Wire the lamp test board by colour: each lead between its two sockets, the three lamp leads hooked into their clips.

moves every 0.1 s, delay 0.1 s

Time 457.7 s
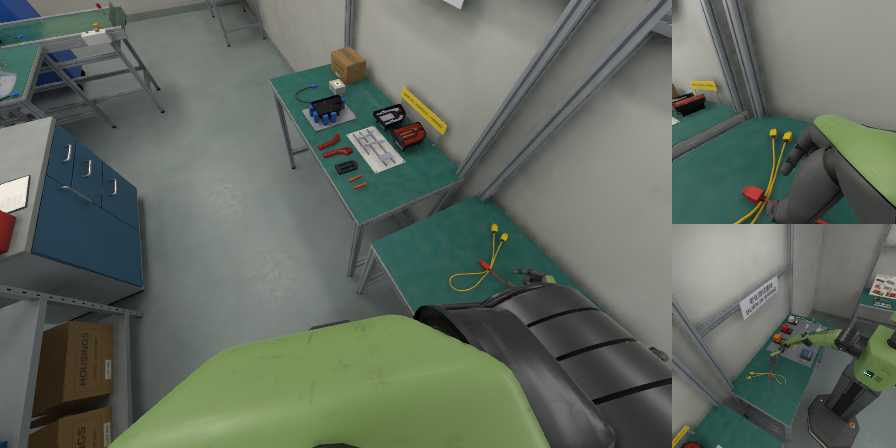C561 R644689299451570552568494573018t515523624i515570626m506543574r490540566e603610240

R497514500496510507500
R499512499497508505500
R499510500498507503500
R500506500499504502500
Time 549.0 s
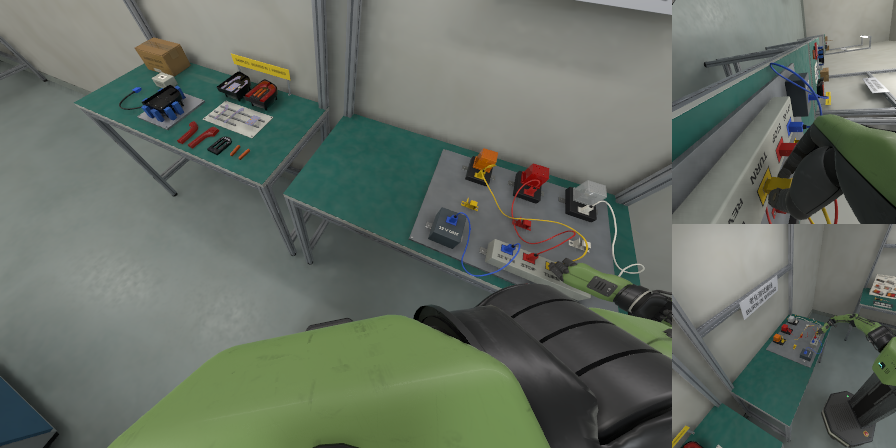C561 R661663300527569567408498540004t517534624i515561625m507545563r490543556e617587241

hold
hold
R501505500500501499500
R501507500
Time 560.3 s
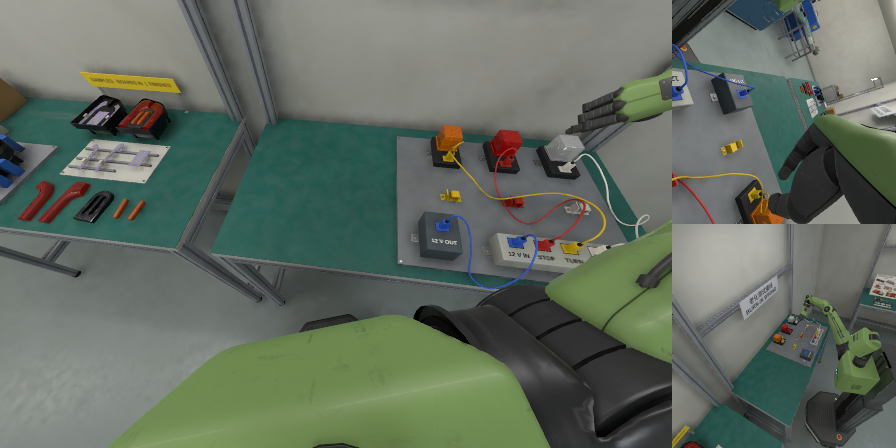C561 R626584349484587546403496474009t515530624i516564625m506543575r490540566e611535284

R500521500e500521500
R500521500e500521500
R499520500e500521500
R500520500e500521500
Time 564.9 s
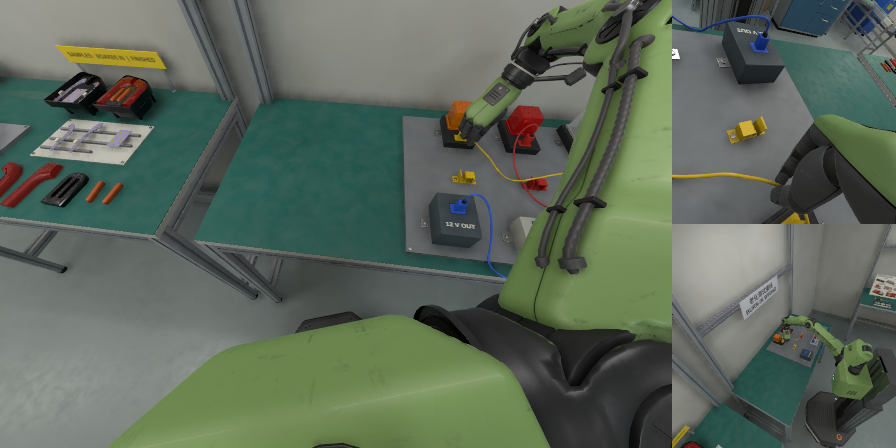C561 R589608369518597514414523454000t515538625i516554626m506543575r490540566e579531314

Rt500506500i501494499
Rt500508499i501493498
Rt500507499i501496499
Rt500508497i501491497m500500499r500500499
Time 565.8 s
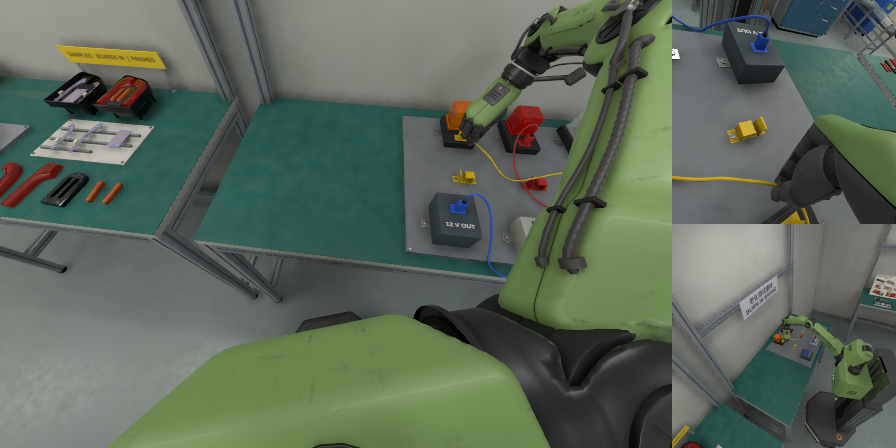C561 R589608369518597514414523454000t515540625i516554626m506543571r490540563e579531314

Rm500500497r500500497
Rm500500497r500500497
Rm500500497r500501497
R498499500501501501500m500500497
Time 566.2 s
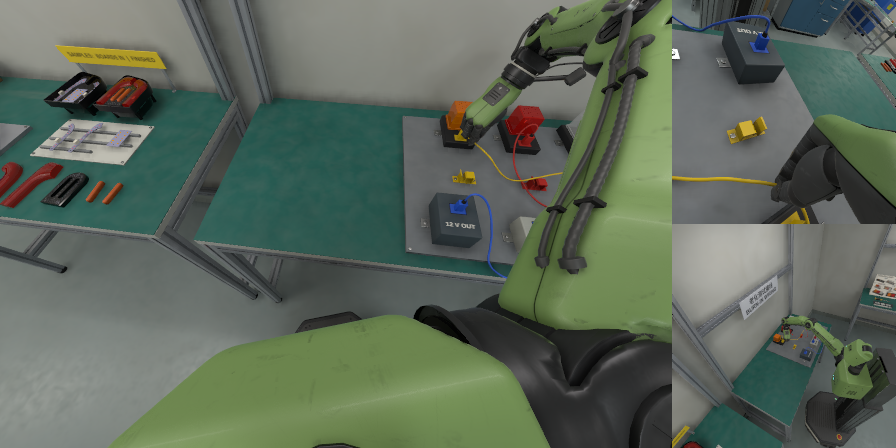C561 R589608369518597514414523454000t515540625i516554626m506544567r490540559e579531314

R496498500503503501500m500501498r500501499
R494496499504506503500r500501499
R492495498505509504500m500501499
R490495496505512505500
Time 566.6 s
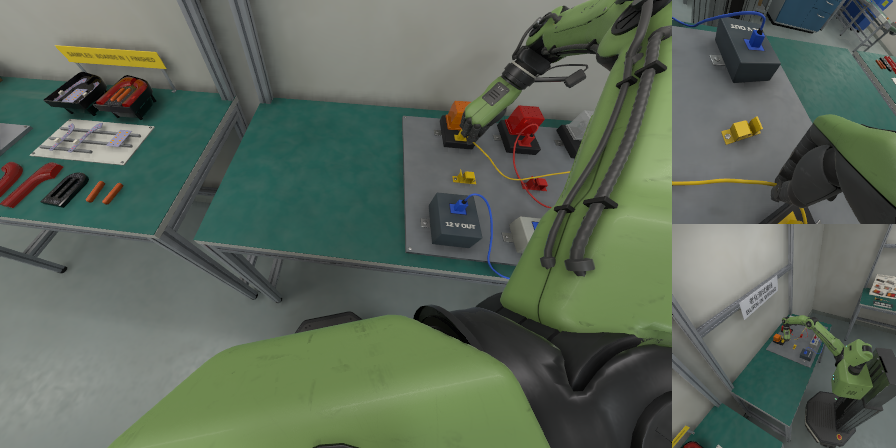C561 R587607369517597517411522460000t515540625i516554626m506544565r490542557e582526310

R489495495504514505500
R489495494503515506500
R488496493502516507500
R488497492501516507500
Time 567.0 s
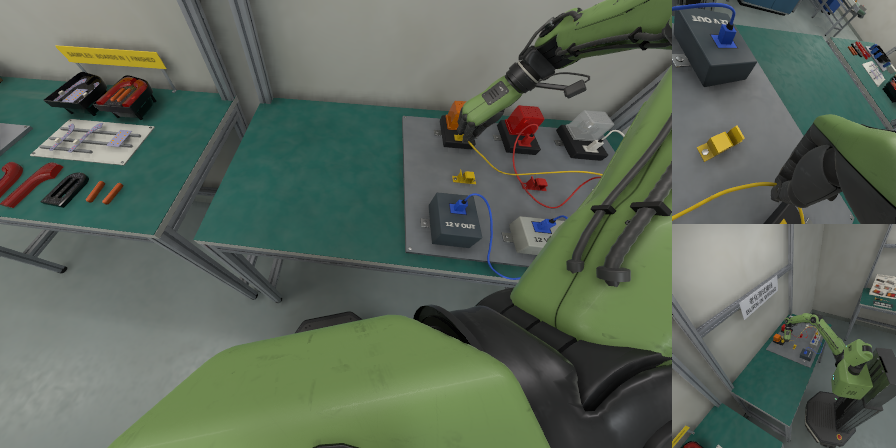C561 R583605367513597519404517480000t515540625i516554626m506545564r490542557e589521303

R487497492500516507500
R488497492498516508500
R490498491497516508500
R495502491495515508500
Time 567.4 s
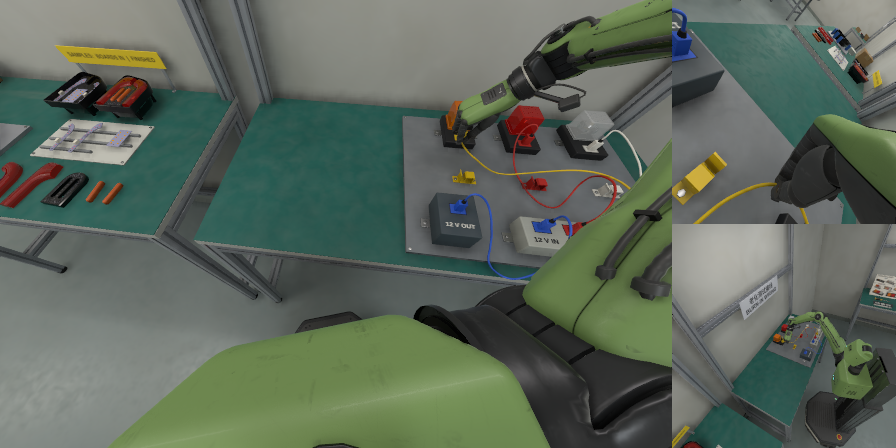C561 R578604364507598516400507503000t515540625i516554626m506545564r490542557e595519296

R501505490493514508500
R505509487492512508500
R508511484491510509500
R510512485493506507500
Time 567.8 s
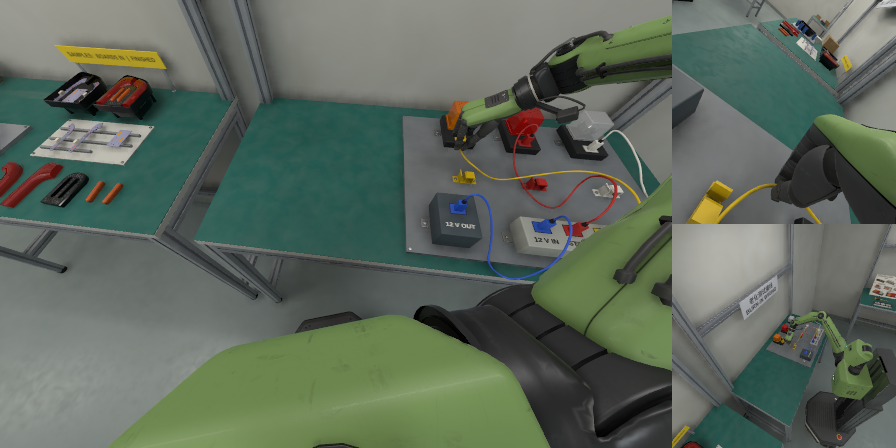C561 R578607359498600506402497522000t515540625i516553626m506545564r490542557e601523292

R512511489496503504500
R509508494498500502500
hold
hold
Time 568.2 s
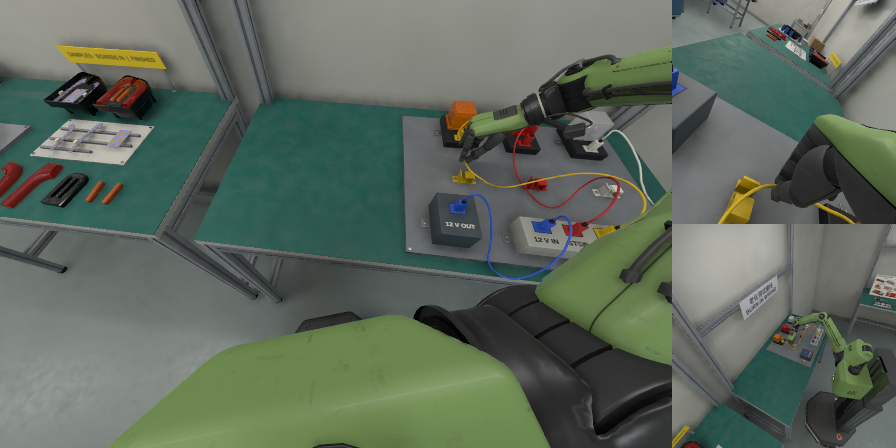C561 R582611355493600501404493526000t515540625i516553626m506545564r490542557e603527291

R500500500
hold
hold
R499501501497506501500
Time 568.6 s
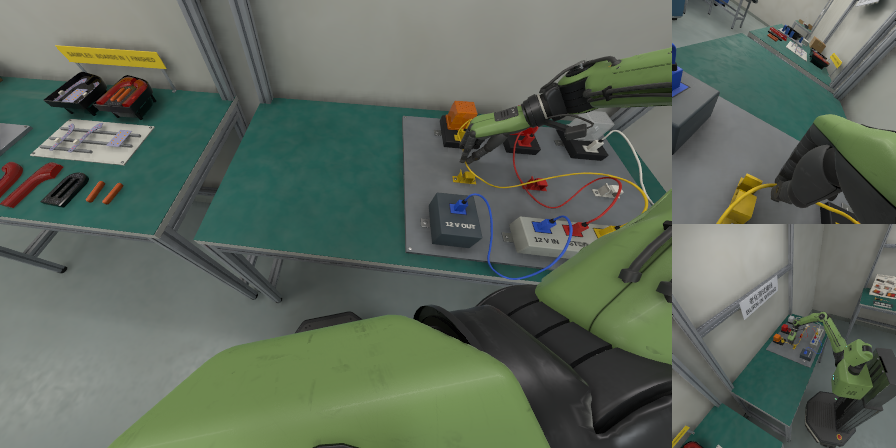C561 R582611355493600500404493526000t515540625i516553626m506545564r490542557e603527291

R498502501495512502500
R498502501494515503500
R498502501494515504500
R498502501494515504500
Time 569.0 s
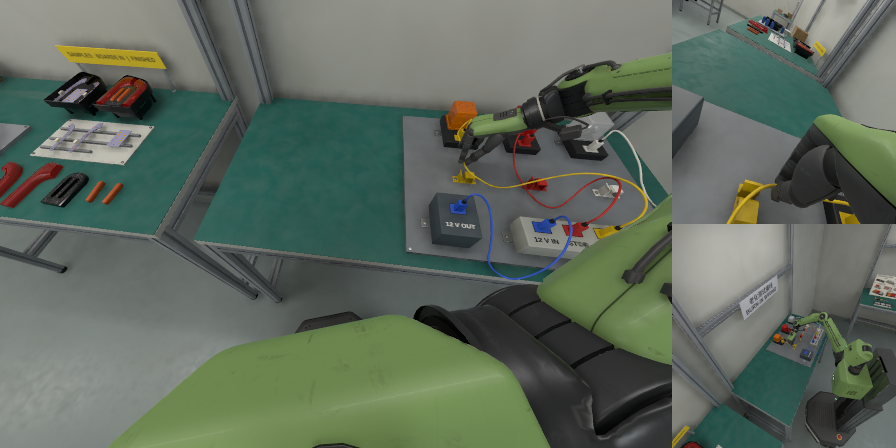C561 R581612355489599494410492544000t515540625i516553626m506545564r490542557e605528289

R498502501495513504500
R499501500496508503500
hold
R500500500500501500500
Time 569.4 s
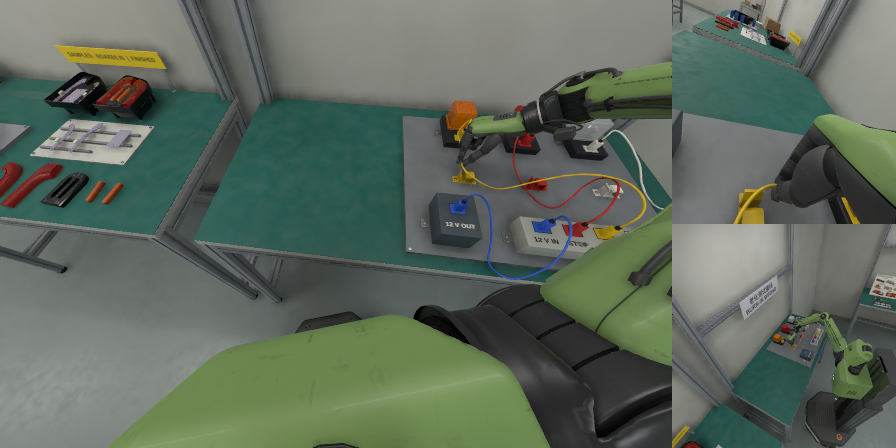C561 R581612355484598490417492555000t515540625i516553626m506545564r490542557e606529288

hold
R499500500
hold
R499502500
R499504500
hold
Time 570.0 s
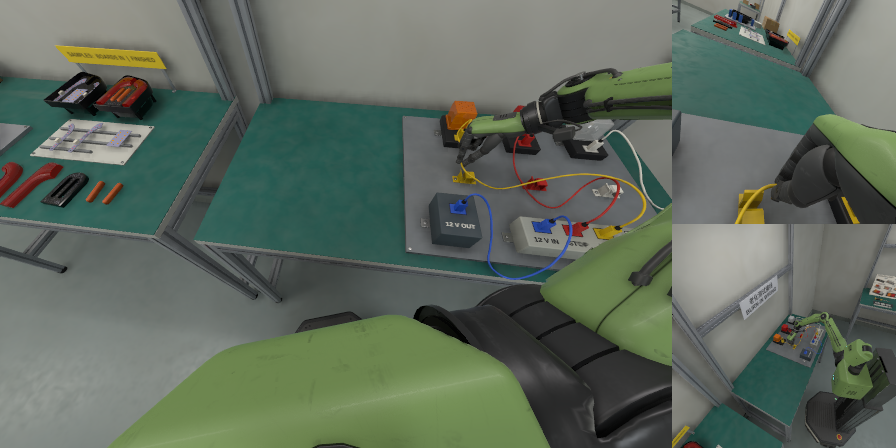C561 R580613355484598491417492555000t515540625i516553626m506545564r490542557e606529288

hold
R500499500500501499500
hold
hold
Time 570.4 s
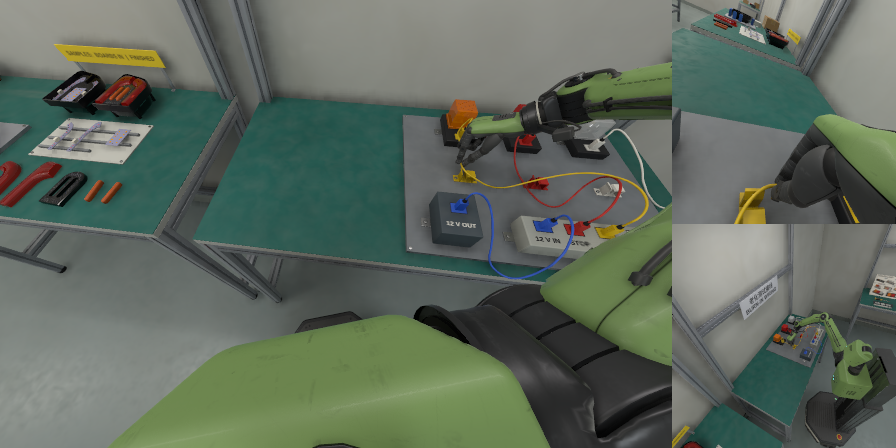C561 R580613355485598491418492556000t515540625i516553626m506545564r490542557e606529288

hold
hold
hold
R499498500
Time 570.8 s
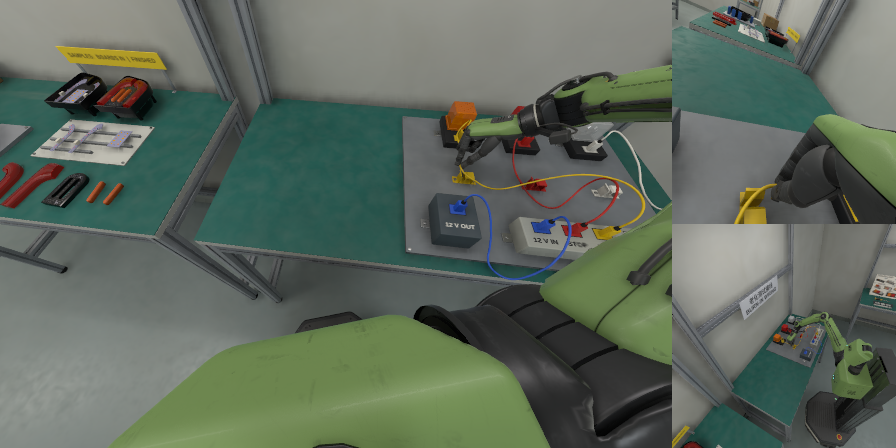C561 R580614355485598491418492556000t515540625i516553626m506545564r490542557e606529288

hold
hold
R500500500
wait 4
R500500500
hold
hold
R500501500
R499501500
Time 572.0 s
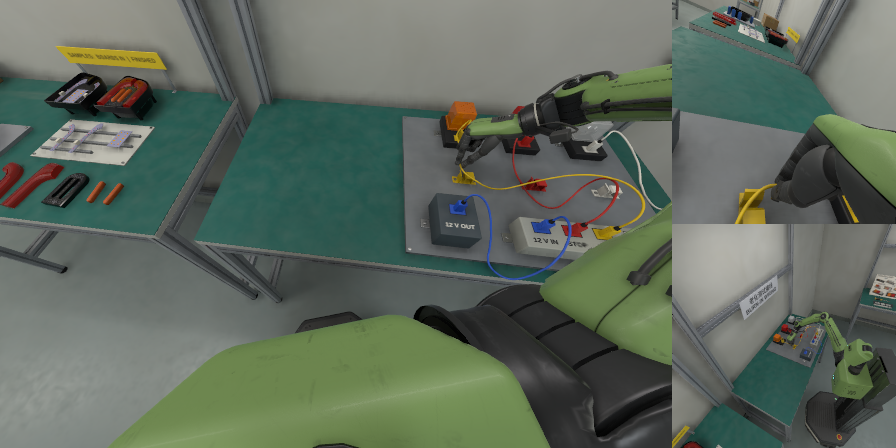C561 R580613355485598491418492556000t515540625i516553626m506545564r490542557e606529288

hold
R499500500
hold
hold
R503503499501499500500
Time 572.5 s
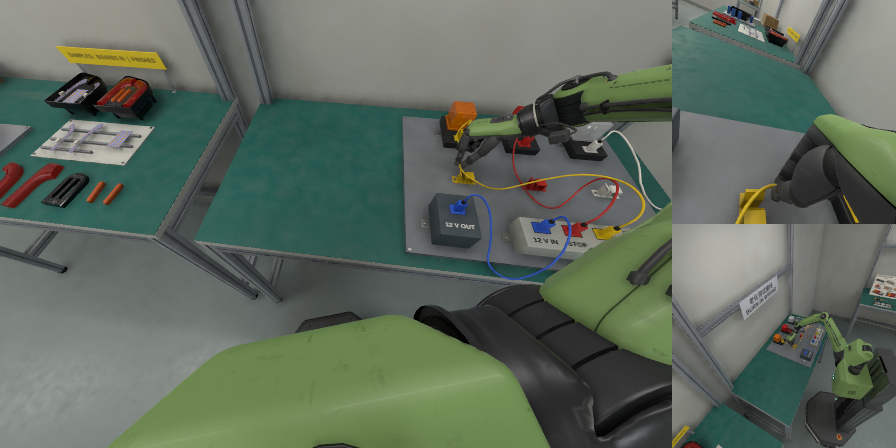C561 R580614355485598491418492556000t515540625i516553626m506545564r490542557e606529288

R505506498502498499500
R505509499503497498500
R503510501504497497500
R501512501504496496500
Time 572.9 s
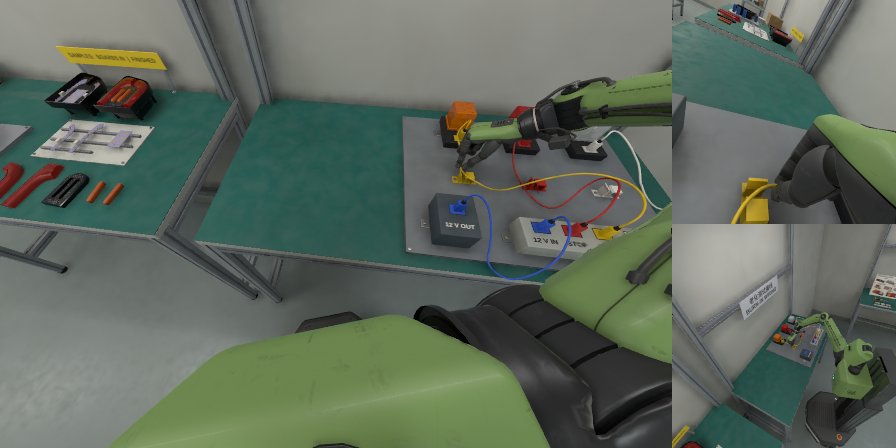C561 R582617355488599495416492553000t515540625i516553626m506545564r490542557e607531288

R501512501504496496500
R503508500503497497500
R505503500502498498500
R506501499501498499500
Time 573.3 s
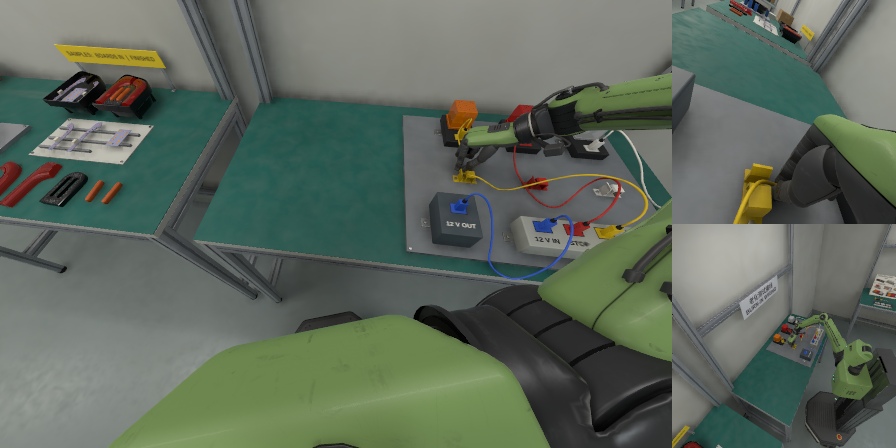C561 R583619355492600498413494549000t515540625i516553626m506545564r490542557e607531289

R507501499501498499500
hold
R503501499500499500500
hold
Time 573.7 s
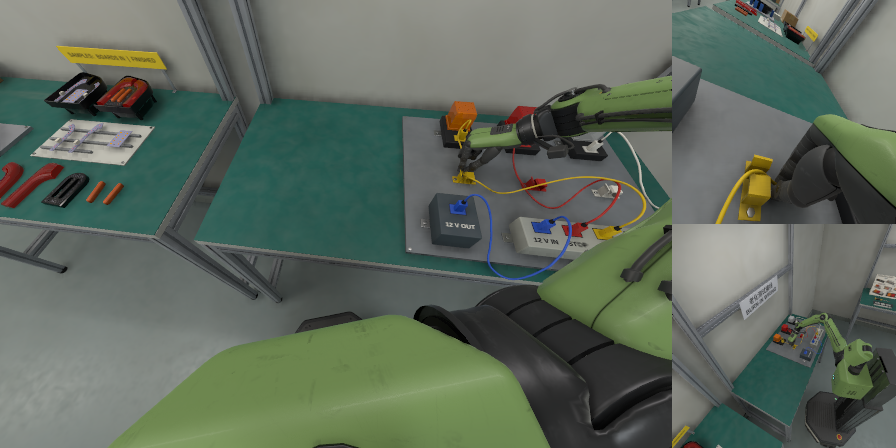C561 R585620355493600499412494547000t515540625i516553626m506545564r490542557e607532289

hold
R497501501503494498500
R495500502506488495500
R494500504506487494500
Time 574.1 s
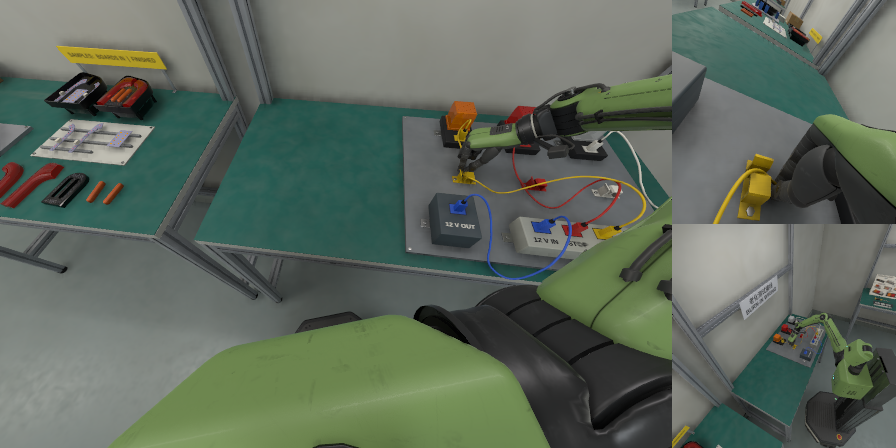C561 R584620355496600503408495539000t515540625i516553626m506545564r490542557e605531290

R496500505505490495500
R498500505504491495500
R499500504504491496500
R499500504504491496500t500509497i502490497
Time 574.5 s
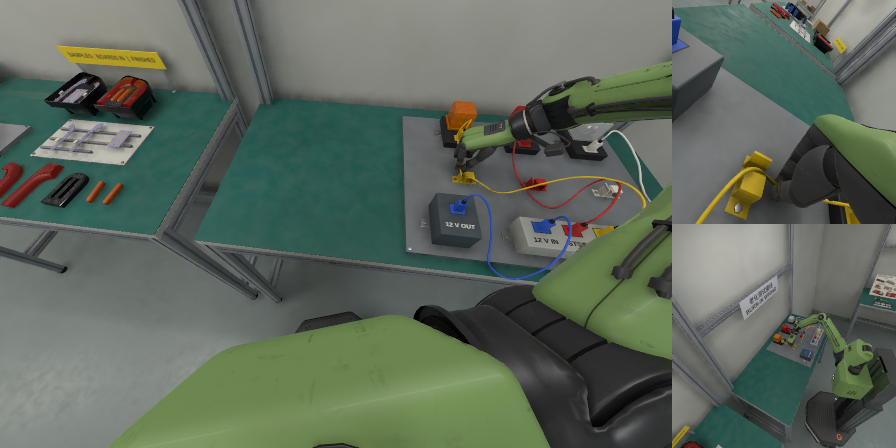C561 R584620357502600509403500526000t516540625i516553626m506545564r490542557e603529293

R500500504504491495500m500500501r500500501
R500501504503491495500t500508497i501491497
R500501504503492496500
R500500503502495497500m500499501r500500501
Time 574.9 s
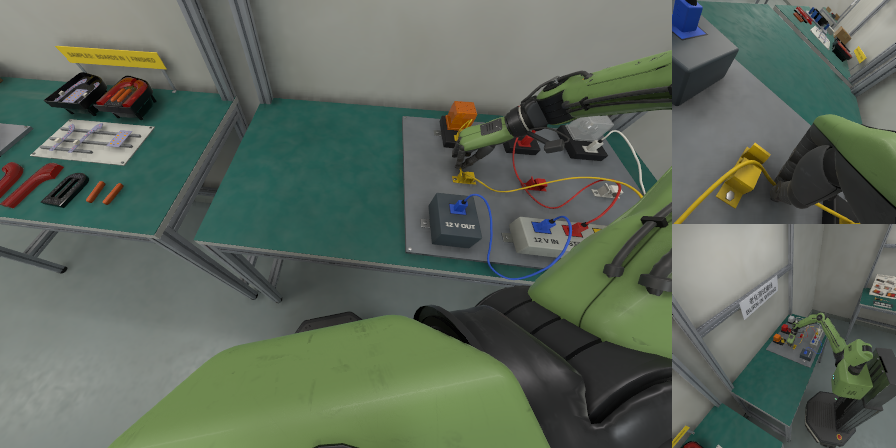C561 R584619359507599514401505514000t516539625i517552626m506545565r490542558e600527295

Rt500510497i501492497
Rt500509498i501494498m500500501
Rm500500501r500499501
R500499499500499500500i501494498m500500502
R503496500500496499500t499505498i500498499m500500503r500499502
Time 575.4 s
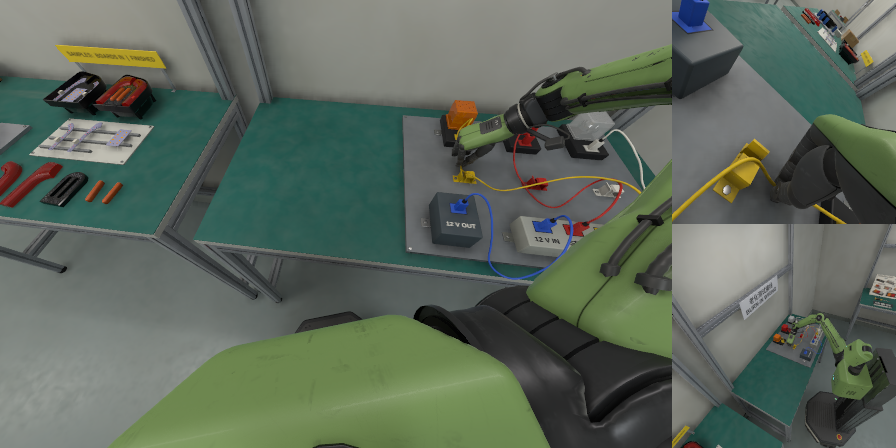C561 R584619360508599515401506512000t516539626i517551625m506544566r490542559e600527296

R506491502500491499500t499497499i499506500m500500505r500499505
R509486503500486498500t499492499i498512500m500500506r500499506
R512483503500482498500t500491499i499513499m500500505
R515479502499481498500
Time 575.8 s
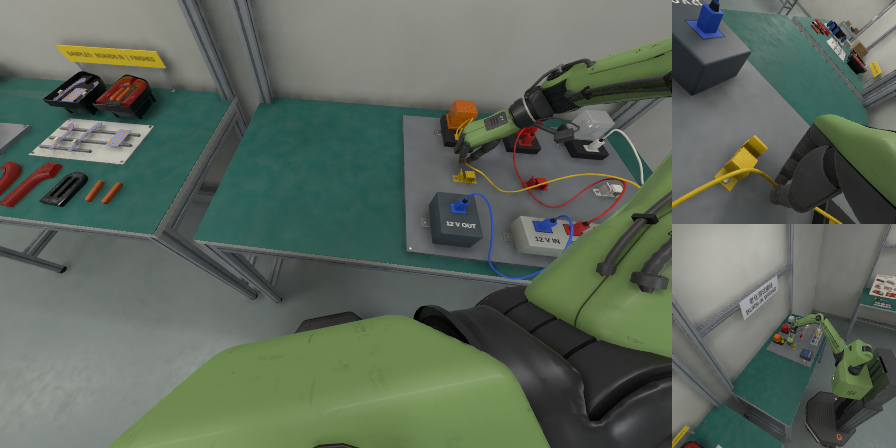C561 R587615360507598516400508497001t515535625i516558625m506544572r490540564e597526298

R516478500498481498500t500497500i499504500r500500501
R517478498498480499500
R517478496497480500500
R515480494497482501500i500499500
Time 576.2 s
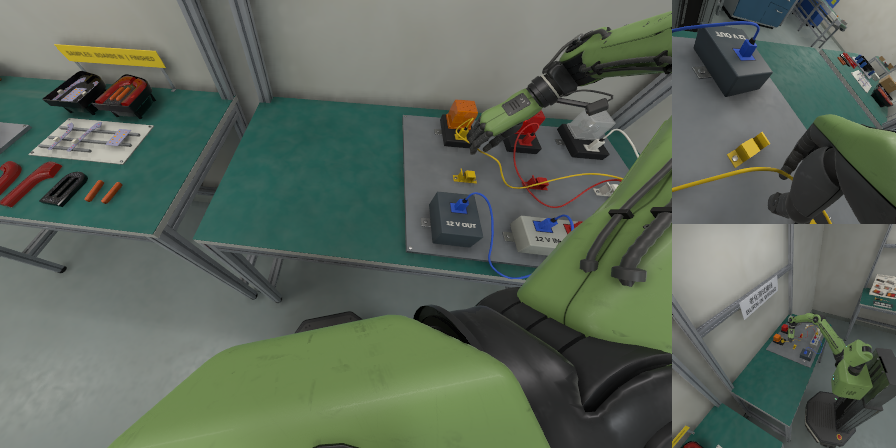C561 R593606360504599515405508469010t515530625i515565625m507544574r490540566e593528303

R511482494497484501500
R506489496498490501500
R502496499499496500500
hold
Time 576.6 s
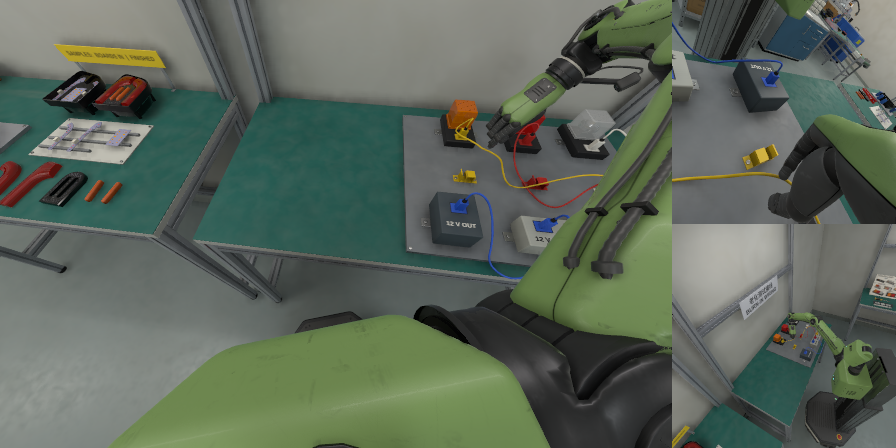C561 R597600358499599512412505452009t515530625i515564625m507544574r490540566e590530306

hold
hold
hold
R497500494499494502500
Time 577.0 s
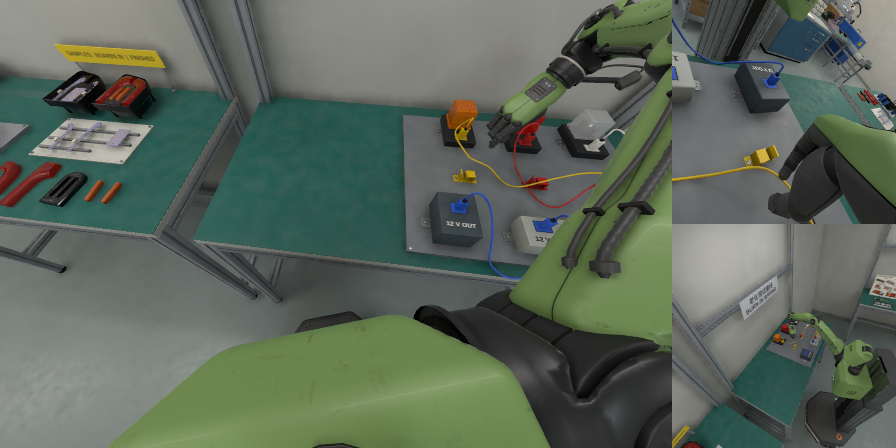C561 R597600358499599512412505452009t515530625i515564625m507544574r490540566e590530306

R495501489498487505500
R495502487498484507500
R495503487499484508500
R496504489500484508500
